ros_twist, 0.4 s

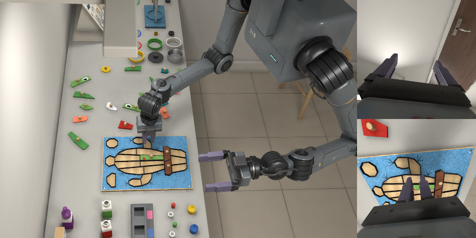R 436 -114 69, 0 0 -100, -97 24 0, 21. L 428 296 399, 97 -26 -3, 26 97 0, 94. Base. Camera 875 893 1470, -32 -57 -75, -91 40 8

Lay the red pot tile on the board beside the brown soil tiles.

right_twist: {linear: {x: 0.080, y: -0.250, z: -0.013}, angular: {x: 0.00, y: 0.00, z: -1.23}}
right_gripper: {position: 0.021}
left_twist: {linear: {x: 0.000, y: 0.000, z: 0.000}, angular: {x: 0.00, y: 0.00, z: 0.00}}
left_gripper: {position: 0.094}
cmd_vel: {linear: {x: 0.000, y: 0.000}, angular: {z: 0.000}}
